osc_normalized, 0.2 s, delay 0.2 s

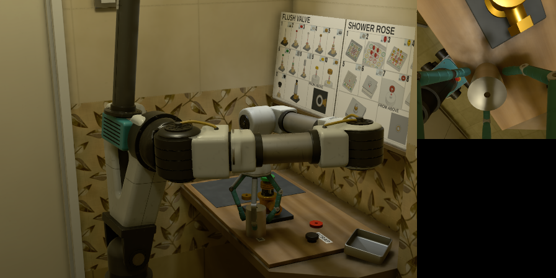R 374 -34 48, 0 0 -100, 36 -93 0, 65, tips 0 -39 192, 34 20 192, -34 20 192. Camera -503 -1278 727, 49 83 -27, 86 -51 -2

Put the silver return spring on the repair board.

[0.030, 0.028, 0.240, 0.000, 0.000, 0.000, 0.53, 0.000, 0.055, -0.062, -0.047, -0.028, -0.061, 0.040, -0.028, -0.061]
